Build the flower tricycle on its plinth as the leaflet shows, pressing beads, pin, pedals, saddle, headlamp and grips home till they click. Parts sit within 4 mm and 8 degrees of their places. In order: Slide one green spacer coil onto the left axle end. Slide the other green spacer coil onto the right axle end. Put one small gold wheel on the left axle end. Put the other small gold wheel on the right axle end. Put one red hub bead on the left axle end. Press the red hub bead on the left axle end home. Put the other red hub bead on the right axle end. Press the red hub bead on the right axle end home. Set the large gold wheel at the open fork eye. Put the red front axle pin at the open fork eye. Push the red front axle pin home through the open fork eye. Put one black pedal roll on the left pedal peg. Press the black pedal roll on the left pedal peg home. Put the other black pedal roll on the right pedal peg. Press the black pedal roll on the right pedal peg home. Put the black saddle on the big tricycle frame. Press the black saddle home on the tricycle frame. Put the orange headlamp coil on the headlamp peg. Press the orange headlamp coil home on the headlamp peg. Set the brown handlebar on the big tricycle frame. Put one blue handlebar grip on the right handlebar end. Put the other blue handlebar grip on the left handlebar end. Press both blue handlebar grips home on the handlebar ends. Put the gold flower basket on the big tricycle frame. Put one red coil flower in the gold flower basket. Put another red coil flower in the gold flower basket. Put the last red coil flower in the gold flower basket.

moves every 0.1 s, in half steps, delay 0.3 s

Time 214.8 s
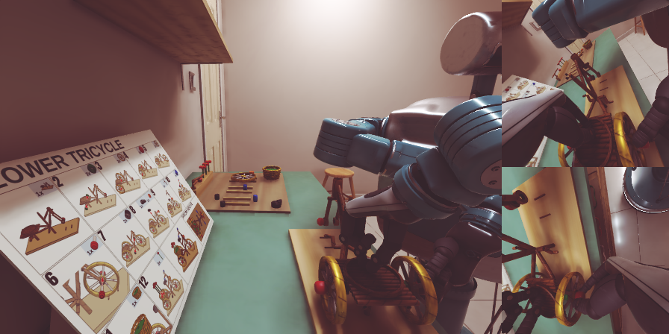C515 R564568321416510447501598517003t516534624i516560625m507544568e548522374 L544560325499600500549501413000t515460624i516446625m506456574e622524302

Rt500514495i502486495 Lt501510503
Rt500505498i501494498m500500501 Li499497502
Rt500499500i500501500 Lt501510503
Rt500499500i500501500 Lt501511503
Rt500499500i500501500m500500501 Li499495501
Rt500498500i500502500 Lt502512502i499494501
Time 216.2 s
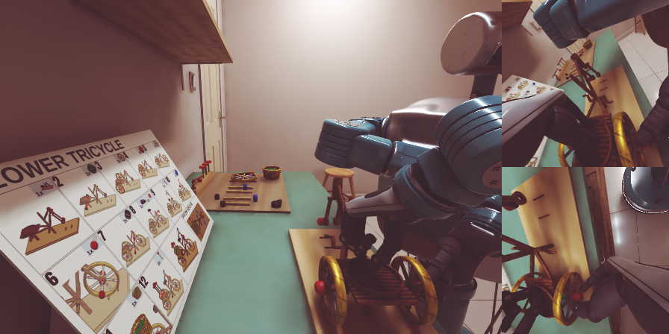C515 R565568321416510447501598517012t516527624i515567625m507543568e548523374 L544560325499600500549501413000t515460624i516446625m506456574e622524302

R526496514500502496500m500500502
R522486528501504489500 Li498490503
R512476541499506482500m499501501e480484515 Lt501516504i498490503
R495464555499508473500m499501501e461452533 Li498489503
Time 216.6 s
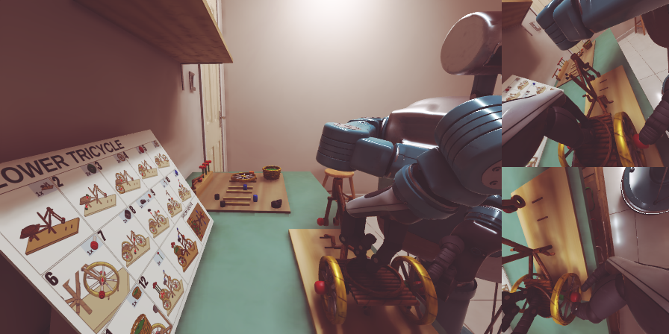C515 R567567322416511447501598517013t516527624i516568625m507542571e549524373 L544560325499600500549501413000t515460624i516446625m506456574e623524302

R482456564500510467500e447426553
R471454573501512465500m500501501e441416572 Lt502516503i498488502
R468454575501514463500m500501501e441412590
R466456579501518463500e446414605 Lt502517503i498489502
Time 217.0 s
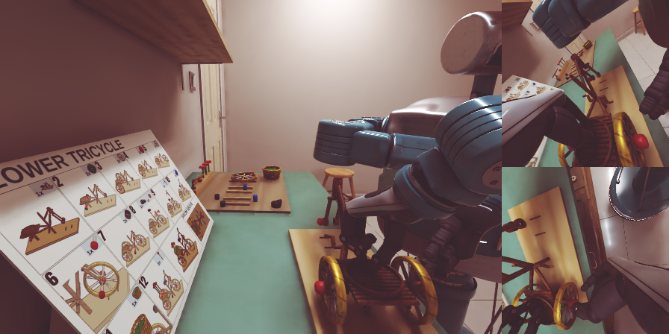C515 R571563331416521449514598516013t516527624i516568625m506542573e546520376 L544560325499600500549501413000t515461624i516445625m506456574e623524302

R465456581501520463500e446442614
R464460585501520463500 Lt502517503
R459464585502520466500
R457466588503524470500
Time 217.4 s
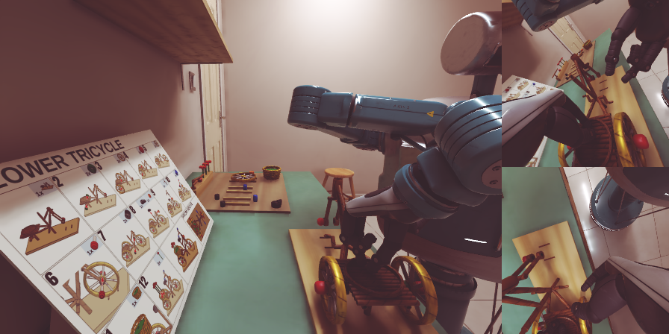C515 R565554347420542457540591514014t516527624i516568625m506543574e534502394 L544560325499600500548501413000t515461624i516443625m506456574e623524302

R456466592502526472500 Lt502517503
R453468593501526474500
R451470594502528477500e495518636
R448472595500528480500
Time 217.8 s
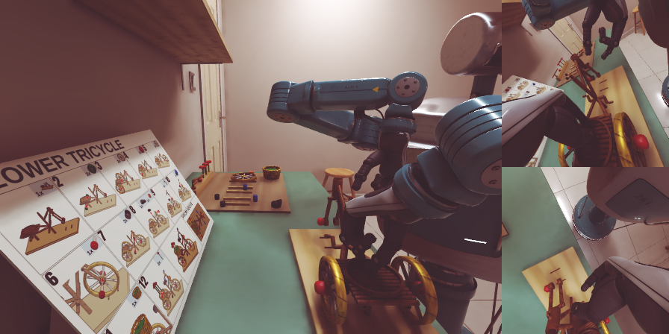C515 R557545369428562470564577505014t516527624i516568625m506543574e522502426 L544560325499600500548501412000t515462624i516443625m506456574e623524301

R448474595499528484500
R446480594498530486500
R443484595496530489500
R443488595495528491500 Li498491503
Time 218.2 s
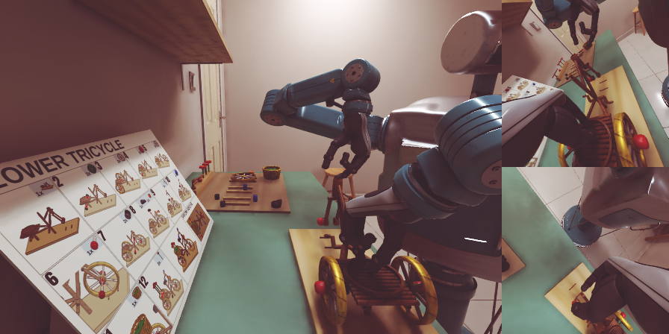C515 R547539390434573483575566491014t516527624i516568625m506543574e523507455 L544560325499600500548501413000t515462624i516443625m506456574e623524302

R443490595494526493500
R439494595491526496500 Lt502516502
R439498595488526497500e571550585
R439502595488524497500e572552574 Lt501513502i498490501
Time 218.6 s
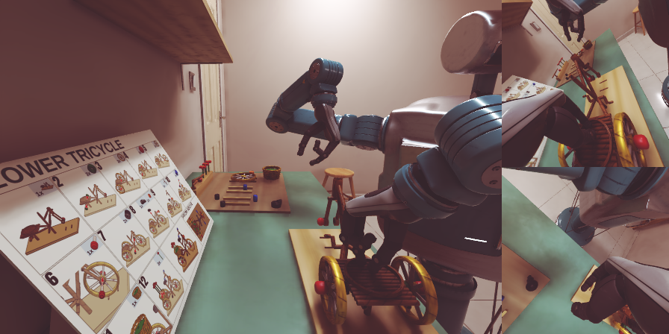C515 R537536411438578493576559473014t516527624i516568625m506543574e533517479 L544559325499600501548501413000t516464625i516444626m506456574e623524302

R439506595486524496500e572546559 Lt501510502
R441510596484522497500e580536556 Lt501508502
R441516596484522497500e586516552 Lt500507502i498490501
R441518596482522496500e587498546 Lt500507502i499491501
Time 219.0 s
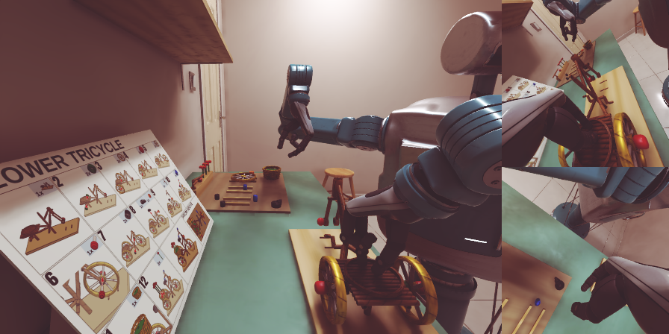C515 R526535429439579496573554457014t516527624i516568625m506543574e545525492 L544559325499600501548501413002t516468625i516444626m506456574e623524302

R441520596483522494500e581486539 Lt500506501
R443524597481522494500e561490526 Lt500506501i499493501
R444528598479524493500e540504514 Lt500505501i499494501
R445534596477524492500e523514506
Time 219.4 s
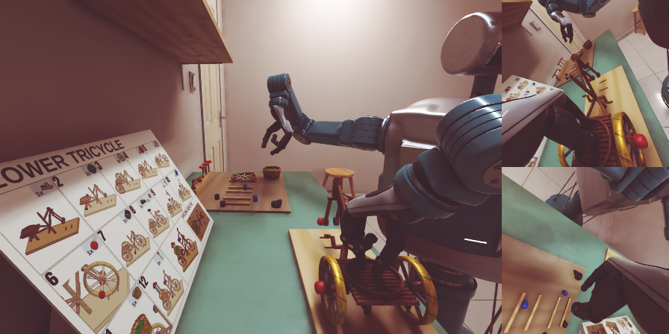C515 R513538452442581495565543438014t516527624i516568625m506543574e566528505 L544559325499600500549500413002t516466625i516441626m506456574e623524302

R446536594478524490500e508512502 Lt499503501i499495501
R450542596478524490500e498508499 Li499496501
R452548595478526490500e488506497 Lt499502501
R454554591480528491500e481510494 Lt499501501i499497501
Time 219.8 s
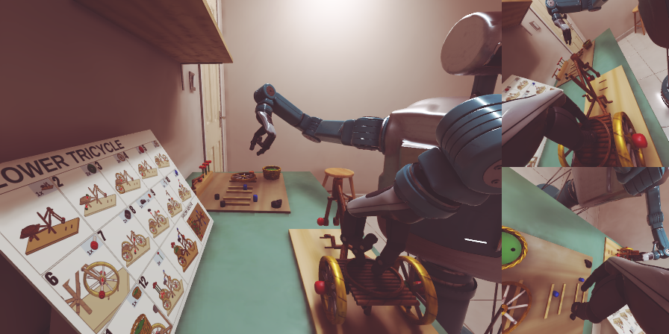C515 R504543470445583491557530424014t516527624i516568625m506543574e571529507 L544560325499600500549500413002t516466625i516441625m506456574e623524301

R456556586481526489500 Li500498501
R462558573484522491500 Lt499500500
R470556557488518492500 Li500499501
R480544535494512495500 Lt498499500i499500501
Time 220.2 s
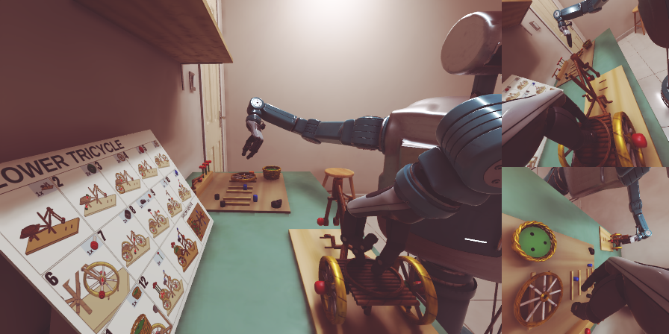C515 R495553490449585486544512411014t516527624i516568625m506543574e569531506 L544560325499600500549500413002t516465625i516440626m506456574e623524302

R488532517498506499500 Li500500501
R493518506 Lt498497500
hold
R496502498501502498500 Lt498496499i500500499
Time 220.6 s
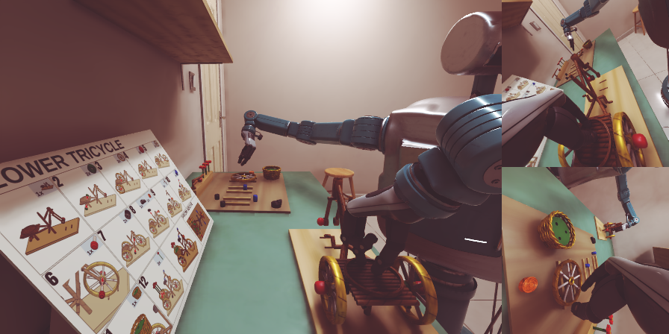C515 R490563503453586483533500406014t516527624i516568625m506543574e563531503 L544559325499600500549501413002t516466625i516442626m506456574e623524301

hold
Lt497496498i500501499
Lt497496499i500502500
Lt497495499i500503500
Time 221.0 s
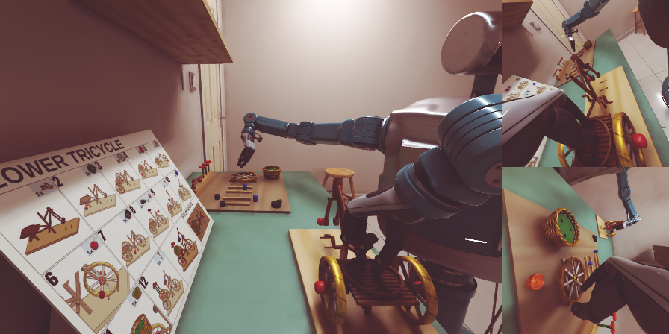C515 R489565504452586484531500405014t516527624i516568625m506543574e563532503 L544559325499600500549501413001t516465625i516441626m506456574e623524301

Li500503500
Lt498495498
Lt498495498i501503499
Lt498495498
R496500498 Lt501500500
Lt502502501
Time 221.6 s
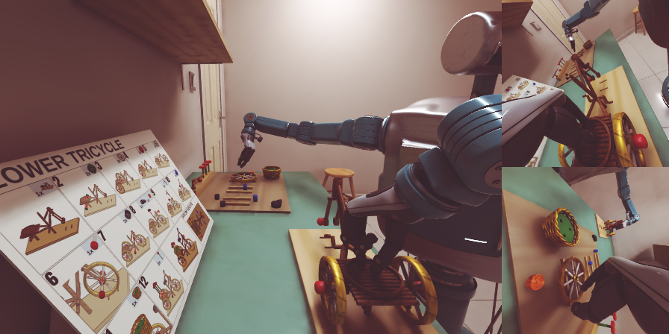C515 R489565504452586484531500405014t516527624i516568625m506543574e563532503 L544560325499600501549501413000t514462624i516444626m506456574e623524302

R497502497 Lt502503501
R497502497 Lt502504501
Li500499500
Lt502505502
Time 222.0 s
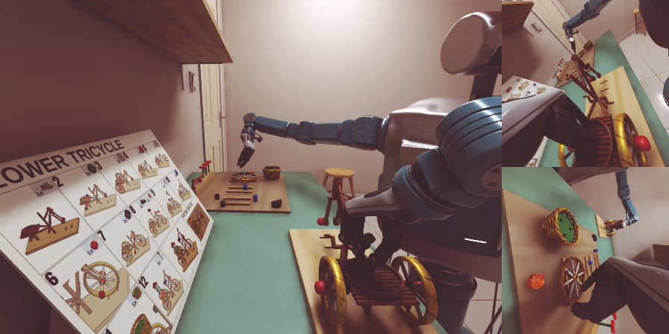C515 R489565504452586484531500405014t516527624i516568625m506543574e562532503 L544560325498600502548502413000t514460623i516445625m506456574e623525302

R499504497t500504500i500495500
R497510497 L503528493t502506502
R497520497 L502524496
R497532497t500504499i500495499 L499518497t502508502i499499501
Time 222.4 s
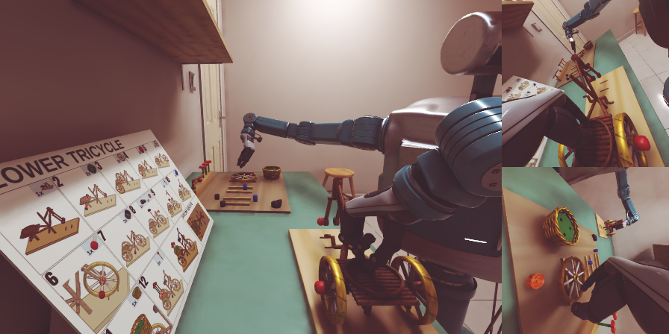C515 R489565504452586484531500405014t516527624i516568625m506543574e562532503 L544560325498600501548502413000t514460623i516444625m506456574e623525302

R499538497503498499500t499500500i499499500 L499512497t503508502
R499534497t499503499i500496499 L501510498t503508502
R500526500t500508498i501491497m500500497 L501508498
R500518500t500499500i500499500m500500501 Lt501507502i499497501
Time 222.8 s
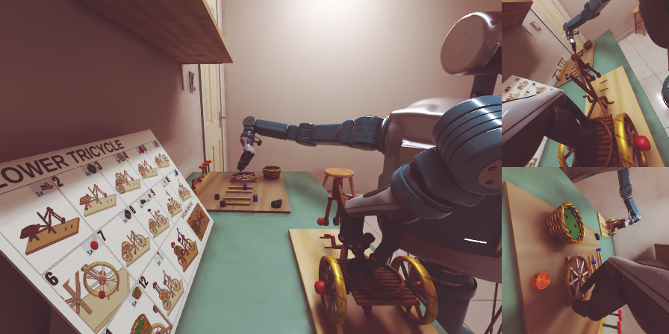C515 R489572503453587484532500405006t516532624i516561625m506543574e562534503 L544560325499600501548501412000t515461624i516445625m506456574e622524302

R500512500t500498501i499504501m500500501 Lt501506502
Li499497501
Rt500498501
Lt500505501
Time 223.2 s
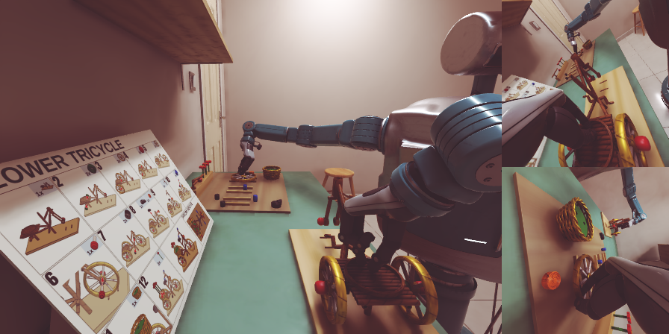C515 R489576503453587485532501405003t515533623i516559625m506543574e563535503 L544559326500600500548500413000t516464625i516445626m506456574e622524302

Li499497500
Lt499505501
Lt499504501
R500500500 Li499497501
R502500501
L498510499t498504501
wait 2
Rt500506500i500496500
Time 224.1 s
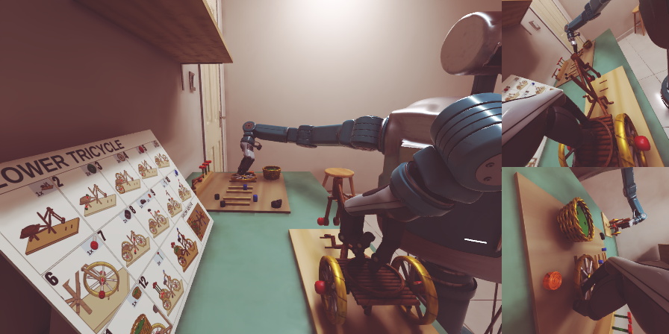C515 R489576503453587485532501405007t515531624i515562625m506544574e563535503 L544559325500600500548500413000t516463625i516444626m506456574e622524302

hold
Ri501495500 Lt497504500
Rt500505500i501495500 Li499496501
Rt500504500i501495500 Lt497503500
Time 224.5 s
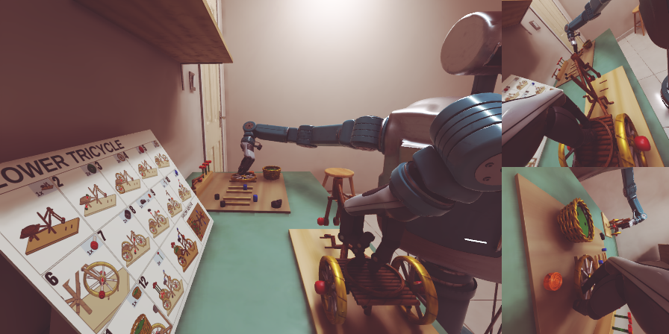C515 R489576503453587485532501405002t515535624i516559625m506544574e563535503 L544559325500600500548500413000t516463625i516444626m506456574e622524303

Rt500504500i500495500
Rt500504498i500496498
Rt501509496i501491496m500500497 Lt498501500
Rt502515494i503486494 Lt498500500
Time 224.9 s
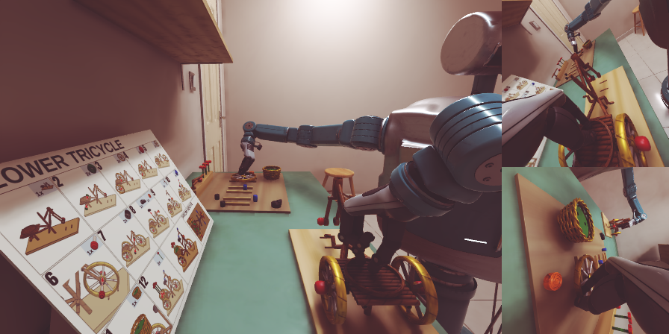C515 R489576503453587485532501405000t515538625i516556626m506544574e563535503 L544559325500600500548500413000t515465625i516444626m506456574e622524302

Rt501514495i502487495m500500497
R498498499m500500497 Lt499500500
R498492499m500500497 Lt499499500
R498482499m500500497
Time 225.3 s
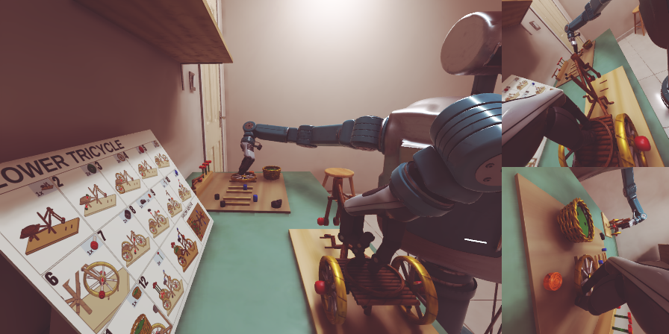C515 R489576503453587485532501405000t515539624i517554625m506544572e563535503 L544559325500600500548500413000t514465624i516444626m506456574e622524302

R499470497501502498500 Lt500499500i499495500
R502462490502502495500m500500497 Lt500498500
R502458481504504486500
R504460471507506479500
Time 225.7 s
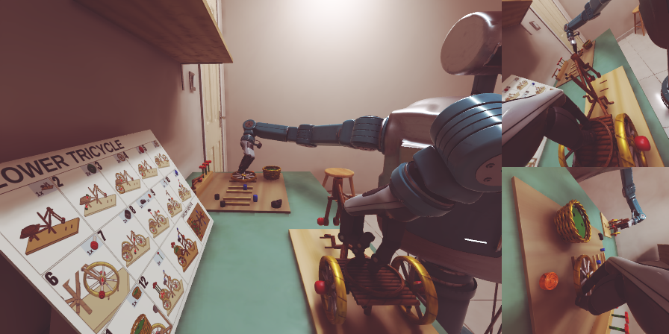C515 R489573503453587485532501405000t515539624i516555625m506544569e563535503 L544559325500600500548500413000t514464625i516444626m506456574e622524302

R506464459511508470500t503513496m500500497 Lt500499500i499497501
R508470449513508466500
R511474441512510464500 Lt501499500i500498501
R517476435510510463500m500501498
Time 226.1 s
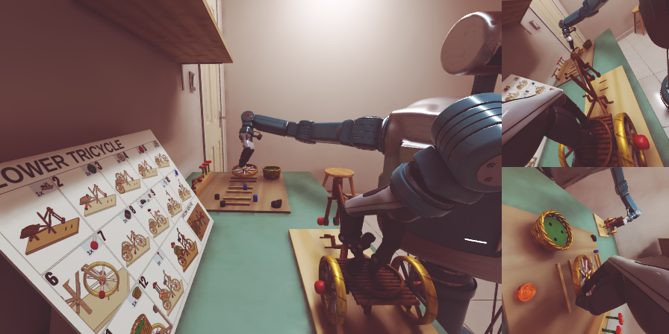C515 R490564499463592490528501404000t514540624i516555625m506544566e562531503 L544559325500600500548500413000t514463625i516442625m506456574e622524302

R523476425508510464500 Li500499501
R529478417506510463500
R534480410503512464500 Li499499501
R540482404502512466500
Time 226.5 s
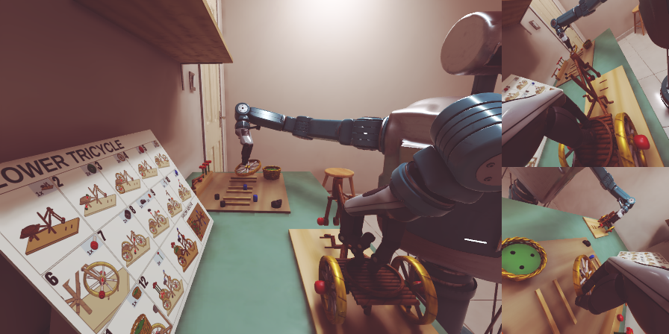C515 R495558484491600501521503402000t515540624i516555625m506545563e558525501 L544559325500600500548500413000t515463625i516442625m506456574e622524303

R542484398502510466500
R545486397502510468500
R547486398502510468500 Lt501499499
R549484402504510467500
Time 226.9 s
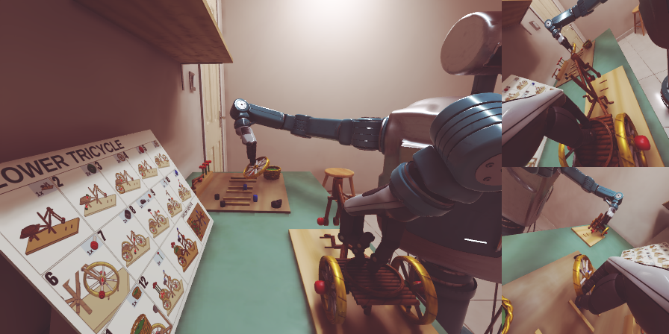C515 R505554464516599505514502401000t515540624i516555625m506545563e556524500 L544559325500600500548500413000t515463625i516444626m506456574e622524303

R549484402509512467500 Lt501499499
R550484404512512468500
R550484409513512466500 Lt499501501
R549484412513514466500
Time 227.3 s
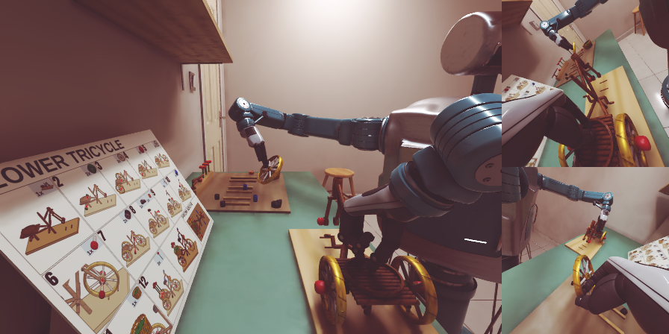C515 R516550444539592507507505400000t515540624i516555625m506545563e552522497 L544559326500600500548500412000t516462624i516444626m506456574e622524303

R548486419514514465500
R547490420514512465500
R550492419512512464500
R550496419511512466500 Li499496500
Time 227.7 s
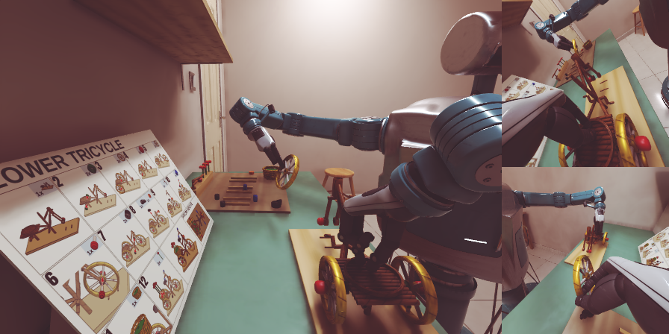C515 R527546425561579512501515401000t515540624i516555625m506545563e545522492 L544559325500600500548500413000t515462625i516444626m506456574e622524302

R550502419509512465500
R544512423506510468500
R533522432503508475500 Lt500502500
R522528446502504486500 L500510500
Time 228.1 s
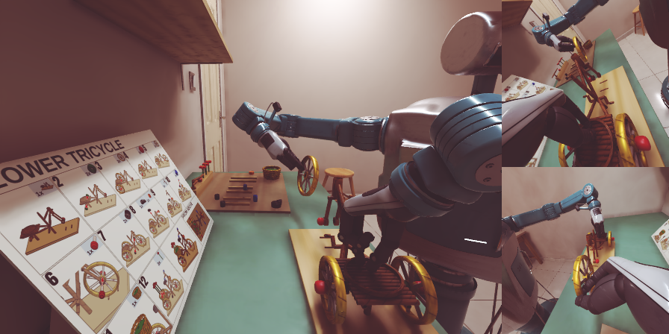C515 R538545411577562513498523403000t515540624i516555625m506545563e539522487 L544559325500600500548500413000t515462625i516444625m506456574e622524302

R509526465501502494500
R502518481 Lt500502500
R499508493
R499504497
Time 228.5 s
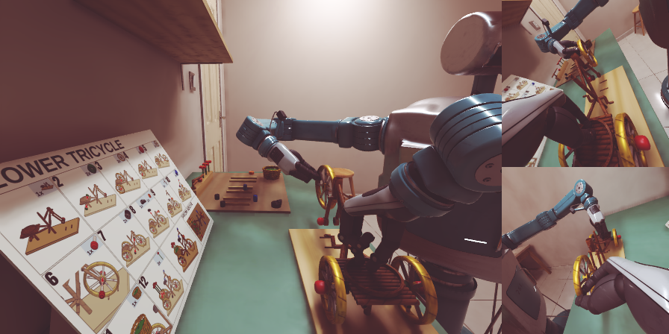C515 R545549397587549512498526404000t515540624i516555625m506545563e533525480 L544559325500600500548500413000t515462624i516443625m506456574e622524302

hold
Li499497502
R500500500 Lt500502501
hold
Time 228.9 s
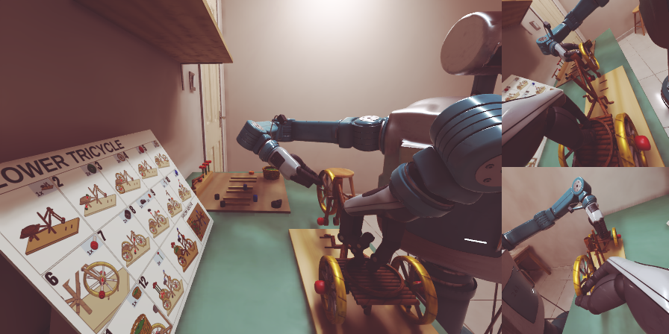C515 R545550396587549511498526404000t515540624i516555625m506545563e532525479 L544559325500600500548500413000t515462624i516443625m506456574e622524302

Lt500499500
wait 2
R498502499500508500500
R497504497499514502500 Li499496500
R498506495499516502500
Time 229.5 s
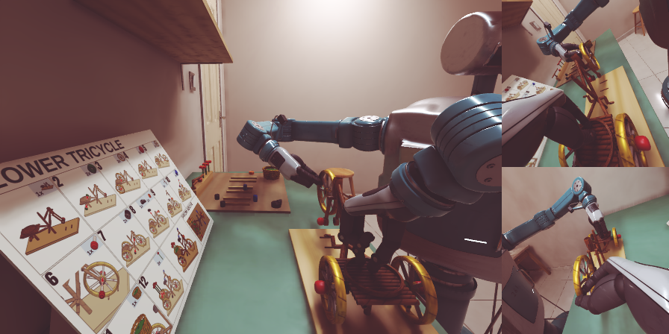C515 R545550396587549511498526403000t515540624i516555625m506545563e532525479 L544559325500600500548501413000t515463624i516444626m506456574e622524302

R500508491499514502500
R500508491
R500508491502504501500
R499506493
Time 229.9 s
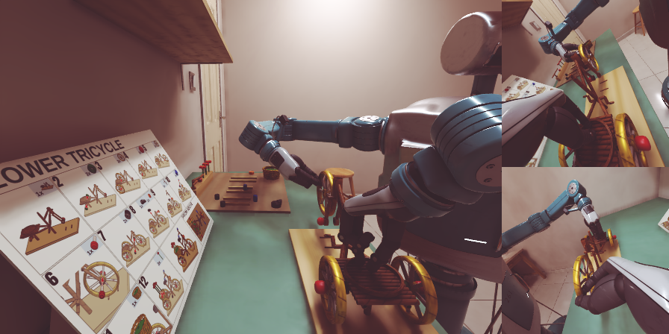C515 R545551395587549504490526404000t515540624i516555625m506545563e534525481 L544559325500600500548501413000t515463624i516444625m506456574e622524302

R498504495500500500500
hold
R499502497
hold
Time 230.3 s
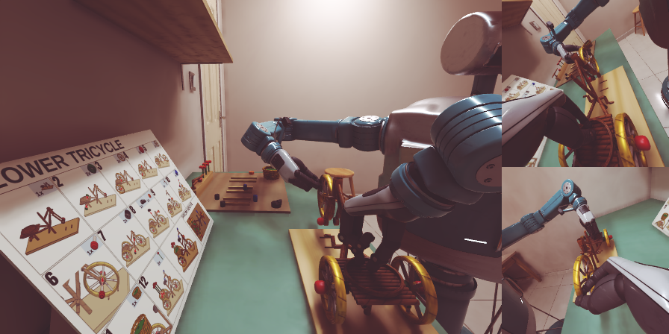C515 R545552393587550501486526405000t515540624i516555625m506545563e535525482 L544559325500600500549500413000t515462624i516443625m506456574e622524302

Li499497501
R500500500
hold
Lt500501501
R498502499
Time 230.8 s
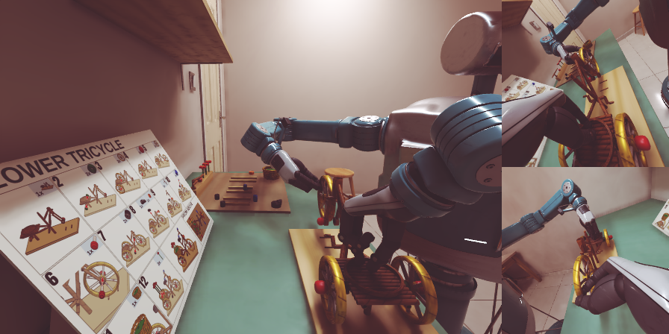C515 R545553393587550501486526404000t515540624i516555625m506545563e534525481 L544559325500600500548500413000t515463624i516444625m506456574e622524302

R499504497
R500506496
R499510493t503512495
R498514490
R499516488
R500516487
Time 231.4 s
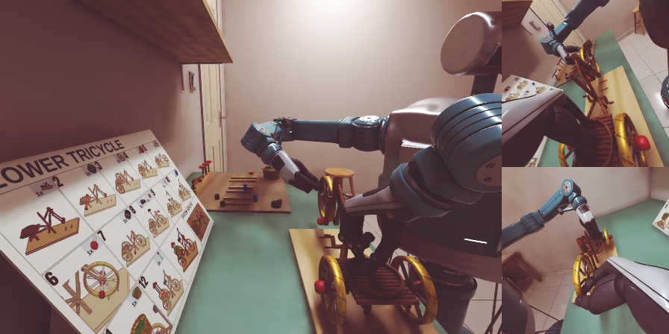C515 R545553392587550501486526404000t515540624i516555625m506545563e534525481 L544559325500600500548500413000t515462625i516443626m506456574e622524302

R500516487 Lt500502500
R498516486 Li500498501
R498514486
R500510487 Lt500502500
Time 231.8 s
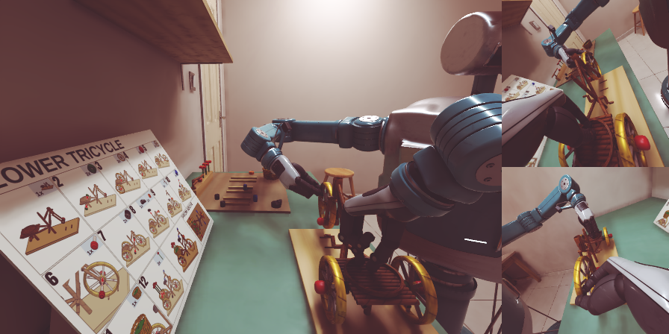C515 R545557390587550501486526404000t515540624i516555625m506545563e532526479 L544559325500600500548500413000t515462625i516443626m506456574e622524302

R500506491 Li499497501
R498504495
R499502497
Lt500499500
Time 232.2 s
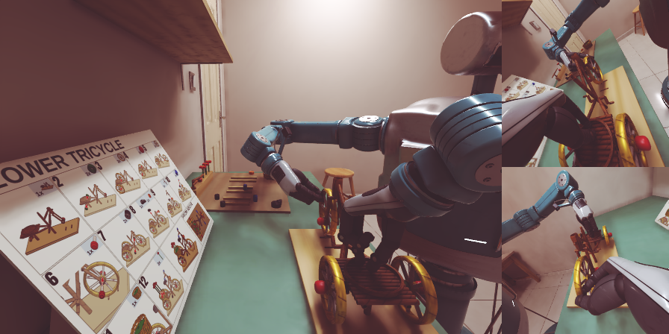C515 R544559387587550501486526404000t515540624i516555625m506545563e531527477 L544559325500600500548500413000t515463624i516444626m506456574e622524302

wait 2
Li499496501
R499498497500498500500
R499498493
R500502491
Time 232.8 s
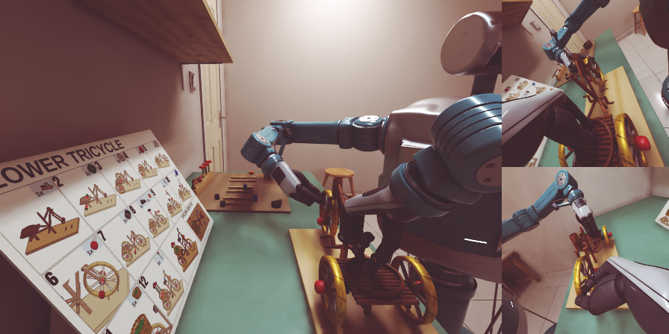C515 R544559387587550501486526404000t515540624i516555625m506545563e531527477 L544559325500600500548501413000t515463624i516444626m506456574e622524302

R500504491
R498506490 Li499496500
R500504491
R501504494
